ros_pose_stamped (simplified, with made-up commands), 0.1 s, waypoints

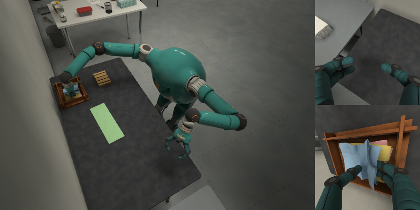R 630 -448 67, -10 -40 -91, 26 87 -41, 24, tips 0 -22 145, 12 20 146, -12 19 146. L 498 422 189, 57 12 -82, 20 -98 0, 56, tips 0 37 134, 12 -36 136, -12 -36 136. Base. Camera 894 642 1136, -46 -42 -78, -71 70 4
right_pose: {position: {x: 0.6299, y: -0.4484, z: 0.0670}, orientation: {x: -0.141, y: -0.967, z: 0.209, w: 0.020}}
right_gripper: {position: 0.0241}
right_thumb: {thumb_x: 0.0000, thumb_y: -0.0216, thumb_z: 0.1451}
right_index: {index_x: 0.0115, index_y: 0.0198, index_z: 0.1464}
right_middle: {middle_x: -0.0115, middle_y: 0.0195, middle_z: 0.1460}
left_pose: {position: {x: 0.4977, y: 0.4222, z: 0.1886}, orientation: {x: -0.948, y: -0.096, z: -0.302, w: 0.030}}
left_gripper: {position: 0.0556}
left_thumb: {thumb_x: 0.0000, thumb_y: 0.0367, thumb_z: 0.1344}
left_index: {index_x: 0.0115, index_y: -0.0363, index_z: 0.1360}
left_middle: {middle_x: -0.0115, middle_y: -0.0357, middle_z: 0.1357}
base: {forward: 0.0000, left: 0.0000, turn_left: 0.000}

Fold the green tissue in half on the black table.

right_pose: {position: {x: 0.6317, y: -0.4446, z: 0.0816}, orientation: {x: -0.140, y: -0.979, z: 0.145, w: 0.009}}
right_gripper: {position: 0.0598}
right_thumb: {thumb_x: 0.0000, thumb_y: -0.0423, thumb_z: 0.1452}
right_index: {index_x: 0.0115, index_y: 0.0409, index_z: 0.1464}
right_middle: {middle_x: -0.0115, middle_y: 0.0409, middle_z: 0.1461}
left_pose: {position: {x: 0.4979, y: 0.4222, z: 0.1892}, orientation: {x: -0.948, y: -0.091, z: -0.303, w: 0.032}}
left_gripper: {position: 0.0562}
left_thumb: {thumb_x: 0.0000, thumb_y: 0.0376, thumb_z: 0.1343}
left_index: {index_x: 0.0115, index_y: -0.0360, index_z: 0.1354}
left_middle: {middle_x: -0.0115, middle_y: -0.0359, middle_z: 0.1358}
